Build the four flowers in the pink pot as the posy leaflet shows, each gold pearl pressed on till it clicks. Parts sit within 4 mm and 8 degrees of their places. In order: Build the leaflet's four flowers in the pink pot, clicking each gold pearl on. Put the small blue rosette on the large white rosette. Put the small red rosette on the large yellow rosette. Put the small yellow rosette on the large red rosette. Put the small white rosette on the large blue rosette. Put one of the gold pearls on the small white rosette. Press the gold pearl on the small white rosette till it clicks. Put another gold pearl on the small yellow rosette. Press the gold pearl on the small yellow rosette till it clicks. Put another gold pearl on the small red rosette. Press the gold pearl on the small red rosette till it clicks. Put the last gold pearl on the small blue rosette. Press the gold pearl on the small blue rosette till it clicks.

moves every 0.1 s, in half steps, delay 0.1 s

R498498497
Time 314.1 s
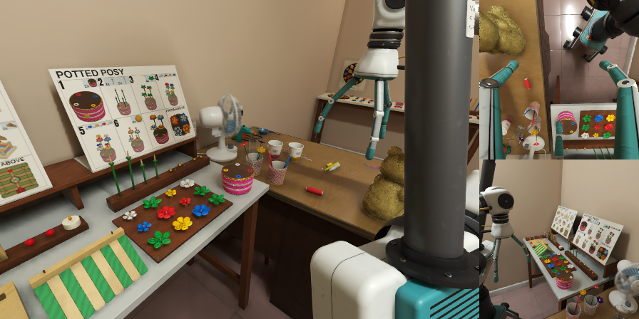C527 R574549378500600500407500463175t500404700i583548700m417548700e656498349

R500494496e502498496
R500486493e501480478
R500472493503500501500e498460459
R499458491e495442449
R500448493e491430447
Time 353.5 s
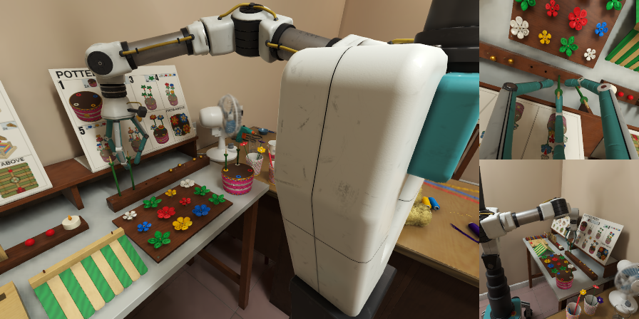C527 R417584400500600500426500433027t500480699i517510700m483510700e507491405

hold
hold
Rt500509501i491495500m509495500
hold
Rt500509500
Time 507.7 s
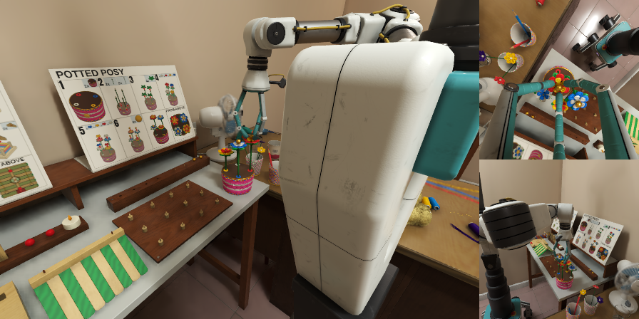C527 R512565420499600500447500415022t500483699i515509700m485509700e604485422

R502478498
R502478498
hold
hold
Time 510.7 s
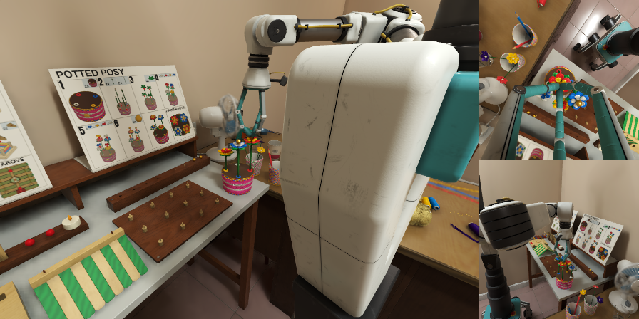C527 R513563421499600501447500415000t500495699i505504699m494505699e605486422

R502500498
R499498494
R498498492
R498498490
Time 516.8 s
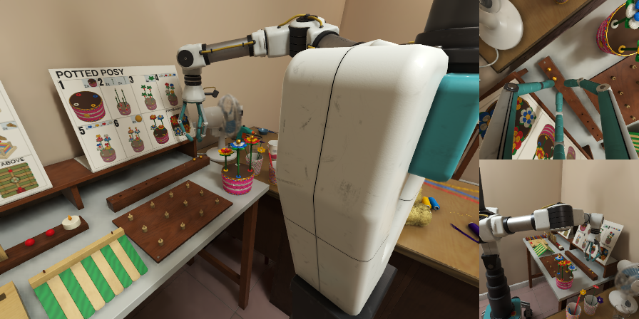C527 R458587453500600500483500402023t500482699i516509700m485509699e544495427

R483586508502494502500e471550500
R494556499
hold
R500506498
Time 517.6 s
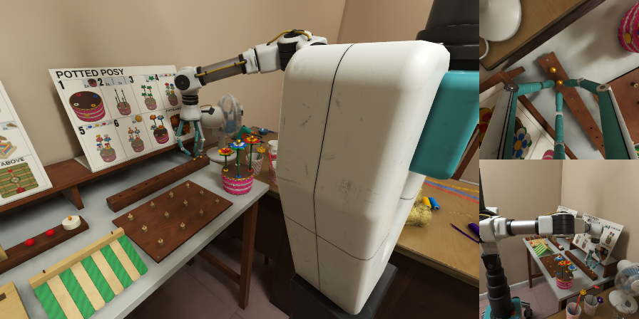C527 R456600454500600501485501401023t500482699i516509700m485509699e541501427

R504536497
R502530498
R501516496
R501506496
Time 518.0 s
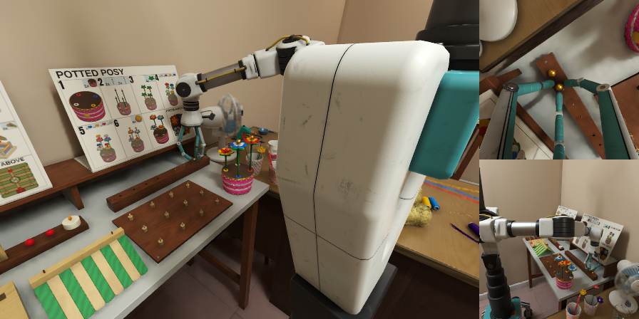C527 R456605454500600501485500401023t500482699i516509700m485509699e541504428

hold
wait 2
Rt500505500i496497500m504498501
hold
Ri496497500m504498500
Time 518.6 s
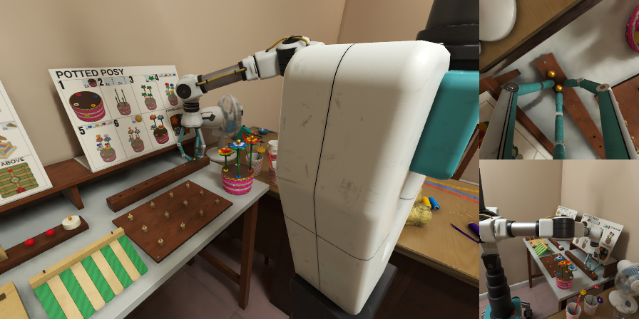C527 R456606454500600501485501401018t500485699i514508700m487508700e541505428

Ri495497499m505497499
Ri495497499
Ri495498500m505497499
Rt500501500i495499500m506497499
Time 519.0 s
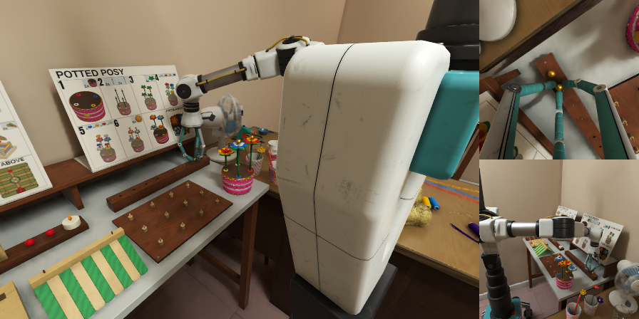C527 R456606454500600501485501401013t500486700i511506700m489506700e541505428

Ri494499500
Rt500502500i492499498m507497498
Rt500503500i490498497m509497498
Rt500504500m510497497
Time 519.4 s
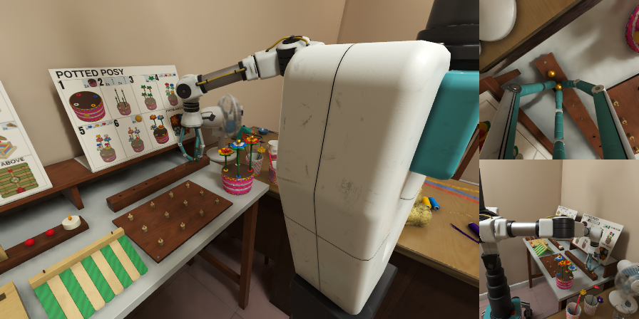C527 R456606454500600501485501401012t500486700i510506701m490505701e541505428

hold
hold
hold
R499484496
R501468496500502500500
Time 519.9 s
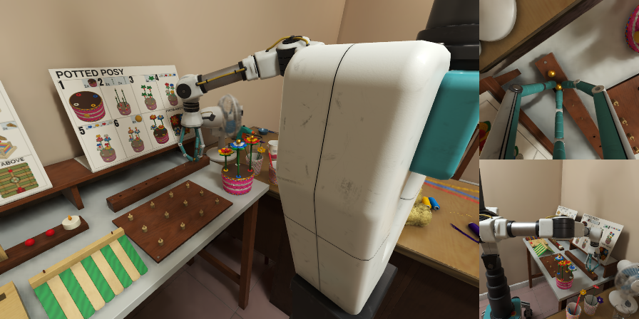C527 R456606454500600501485501401011t500487701i510506701m490506701e541505428

R506440491500512500500e510468500
R513422485500524500500
R522416477500536500500
R528424470500542500500
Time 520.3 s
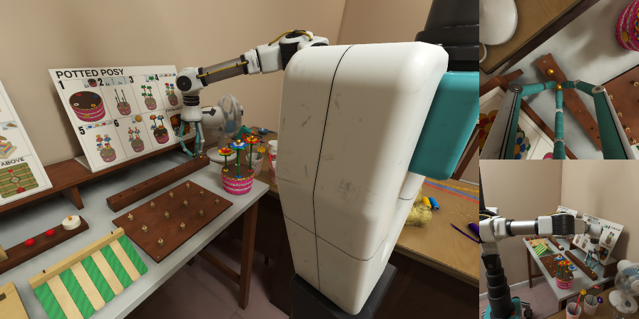C527 R458596453500600501477501403011t500487701i509506701m490506701e545497428

R532436467500544500500
R532446467498546500500e535462501
R530456467498546500500
R530460467498546498500
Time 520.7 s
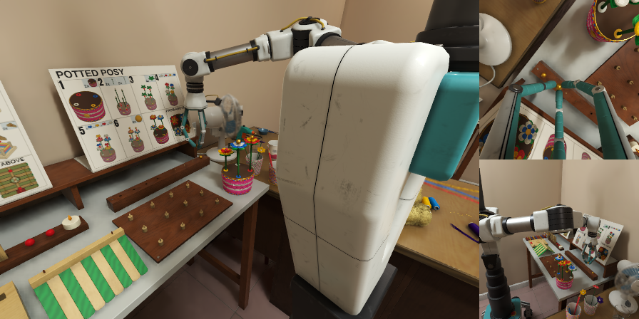C527 R463585448499600501452500412011t500487701i509506701m490506701e552490428

R530464467500546498500
R532466467500546498500
R533468462500546500500
R536466460500546500500e540470496
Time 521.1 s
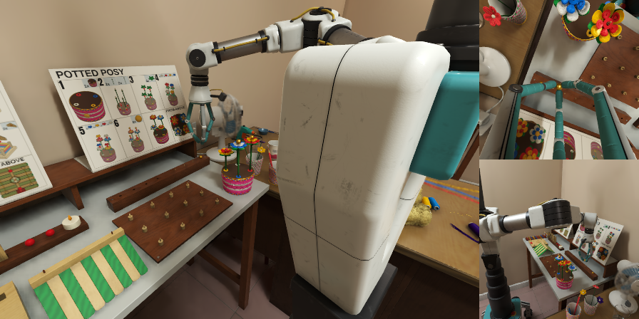C527 R468580443500600501429500429011t500487701i509506701m490506701e558486428

R543466454500546500500
R550462447500546500500
R564462433498542498500
R576462423498536498500e576476492
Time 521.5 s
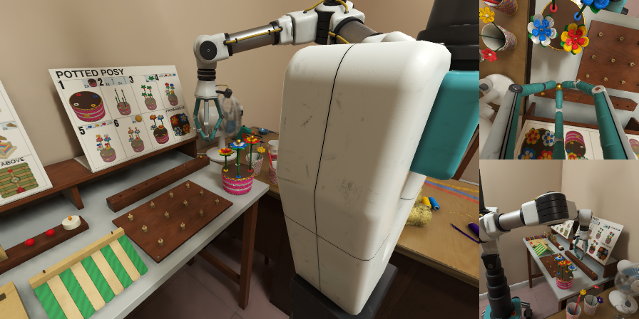C527 R476574435499600501413500451011t500487701i509506701m490506701e568480427

R576472423e576478490
R567482431500510500500
R543492454
hold
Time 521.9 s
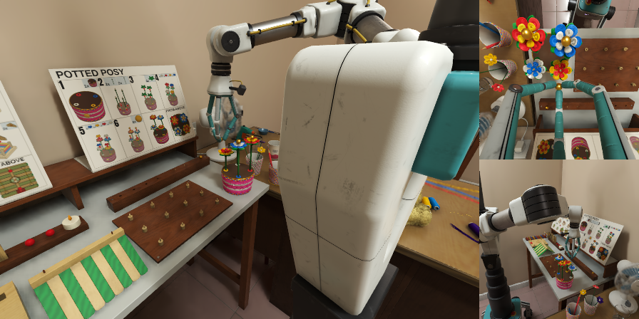C527 R488570423499600501407499463011t500487701i509506701m490506701e579477425

R504498491
hold
R499498496
hold
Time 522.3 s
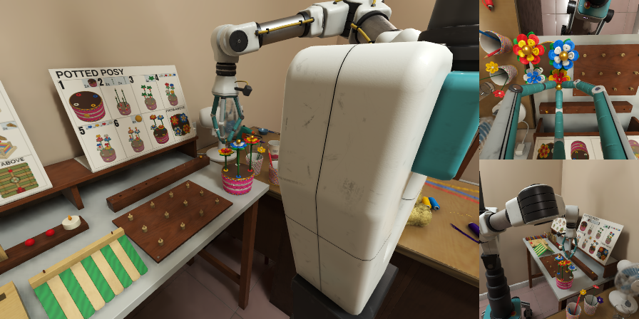C527 R490570421499600500407500463011t500487701i509506701m490506701e580477425

R501506496
R504518491
R506526489
R504524491
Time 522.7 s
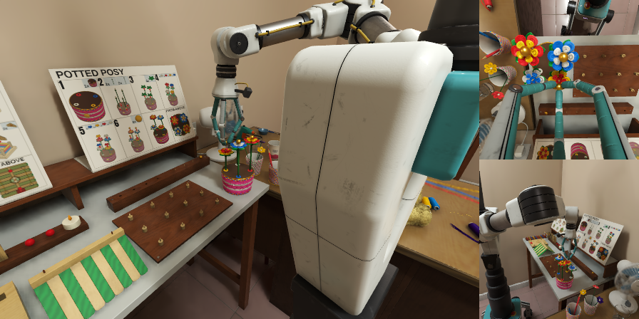C527 R490572420500600500407500463011t500487701i509506701m490506701e580478425

R503520493
R501516496
R502512498
R500506498
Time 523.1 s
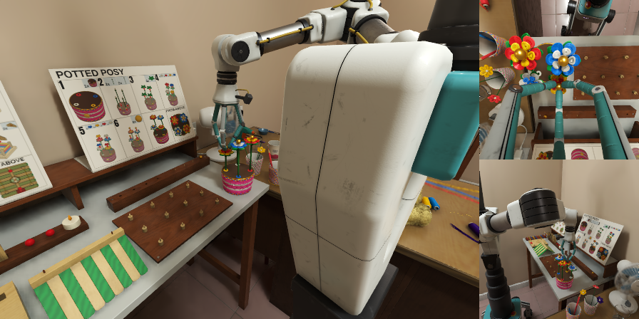C527 R491576420500600500407500463011t500487701i509506701m490506701e579480426

hold
hold
hold
Rt500497499i504503500m496503500
Ri504502499m496502499
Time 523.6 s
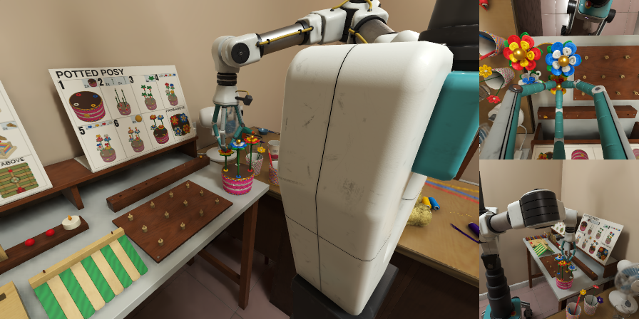C527 R491576420500600500407500463011t500487701i510507701m490506701e579480426

Rt500497499
Rt500495500i504501500m496502500
Rt500497500i502501500m498501500
Rt500499500
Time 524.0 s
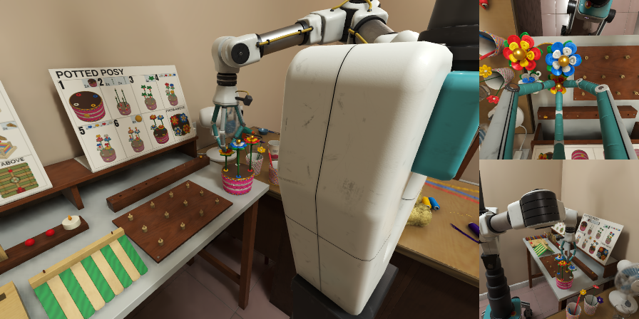C527 R491576420500600500407500463022t500482700i514509700m485508700e579480426

hold
hold
Rt500501500
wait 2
R504488497
R507478496
R505478495
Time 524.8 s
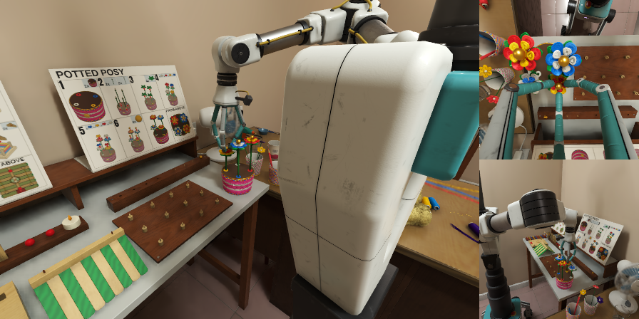C527 R491575420500600500407500463022t500482700i515509700m485509700e580479426

R503486495
hold
hold
Rt500510500i488493498m512493498
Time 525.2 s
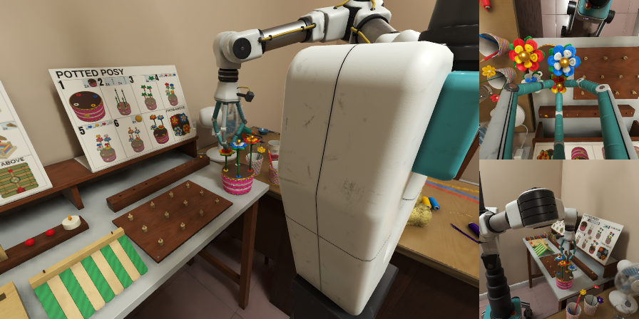C527 R492573420499600500407500463022t500482700i515509700m485509700e581479426

hold
Rt500511499i490494498
Rt500506499
hold
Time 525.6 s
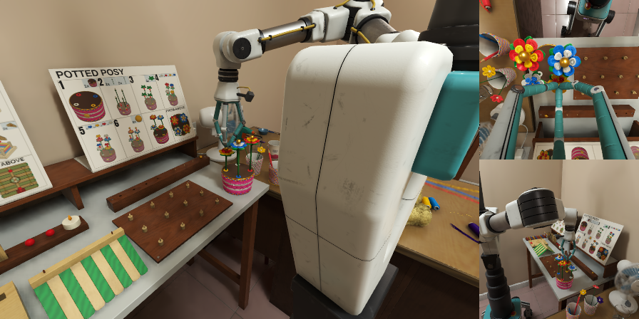C527 R492573420500600500407500463000t500492700i505503699m494503699e581479426

hold
Ri498498499
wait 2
R500500498
R500504498
R498504498
R498506498m504498498
R498510498i497498499m506497498
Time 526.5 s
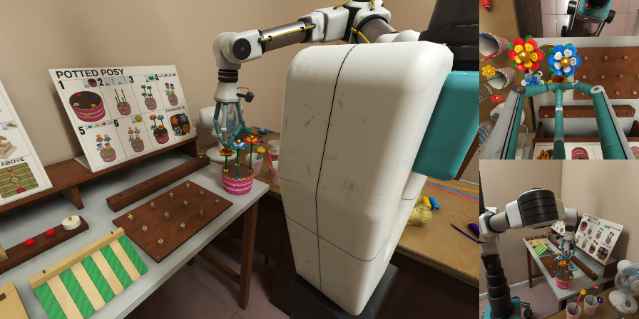C527 R491574420499600501407500463000t500494699i505503698m495503699e580479426

R500514498i495497499m508496497
R502516498i493496498m511496496e502504502
R504518497t500504499i490496498m513495496
Rt500507497i488495497m514495495
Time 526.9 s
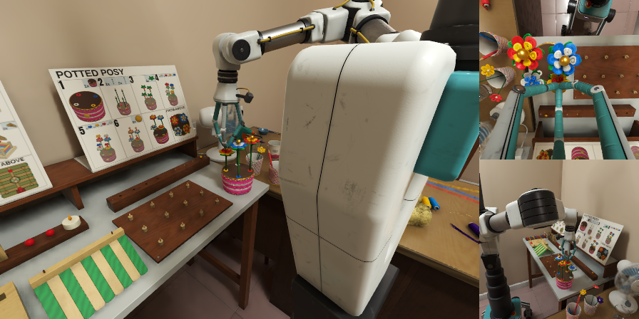C527 R491574420499600501407499463000t500493700i506502698m495502698e580479426

Rt500510497i487496497m514496496
Rt500512496i486496497m515496496
hold
hold
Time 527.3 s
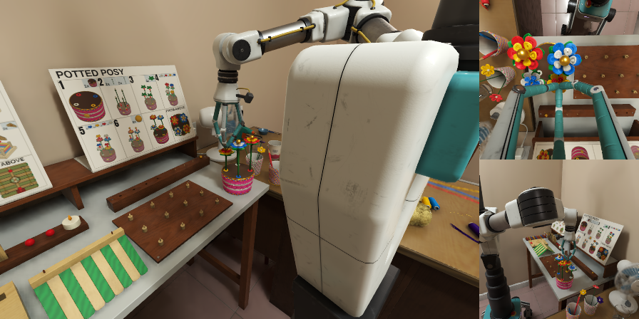C527 R491574420499600501407499463000t500495699i505503699m495503699e580479426

hold
Rt500501499i497498498m503498498
Ri495496497m505496497
Ri493495496m507495496
R504510497t500502500i497498500m503498500
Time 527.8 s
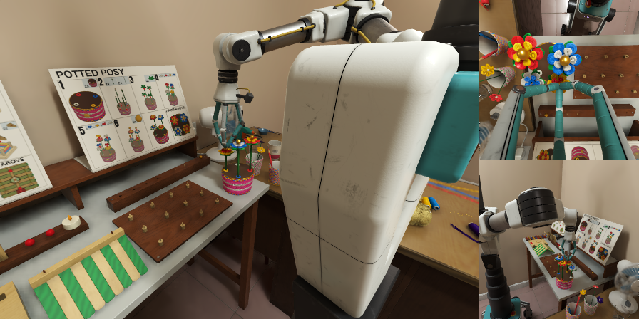C527 R491574420499600501407499463000t500493699i505503698m494502697e580479426

R503500495t500502500i500501501m500501501
R501488496t500501500i501502502m499502502
R501480496t500499500i502502501m498502501
R499464496t500498500i502501500m498502500
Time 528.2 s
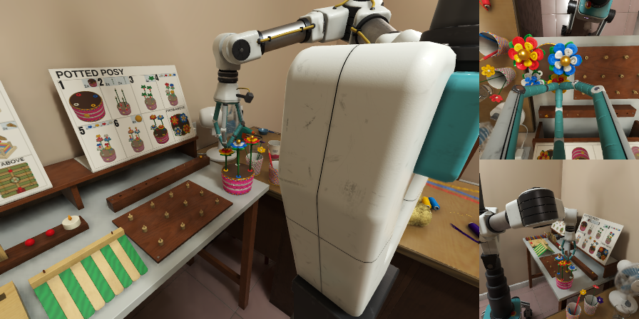C527 R491574420500600500407500463001t500493699i506504699m494504699e581479426

R501452496t500492500i506504500m494504500
R501446496t500490500i508504500m492504500
R499446496i507504501e508478490
R499458496
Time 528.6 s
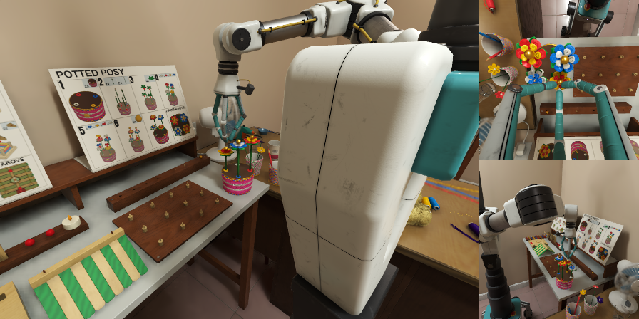C527 R491566420499600500407500463018t500484699i513508699m487508699e582476424

hold
hold
hold
R496496501500502500500
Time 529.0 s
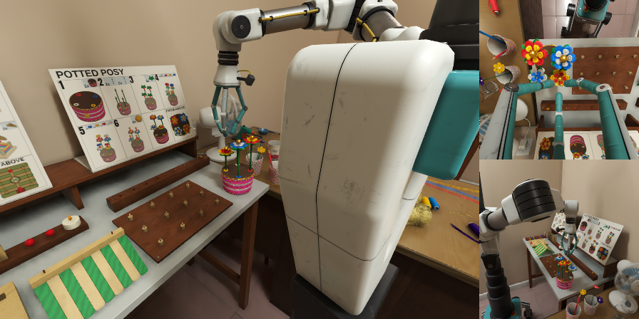C527 R491562420499600500407500463022t500482699i515509700m485508699e582474424

R480492523500510500500
R461490549500518500500
R445504571500530500500
R439518580500538500500e436510507
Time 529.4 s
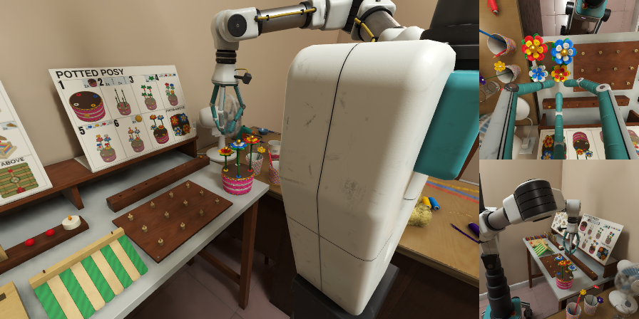C527 R487561426499600500405500469022t500482699i515509700m485508699e577474424

R442528574500542500500e436510505
R452528563502542500500
R469520539502530502500
hold
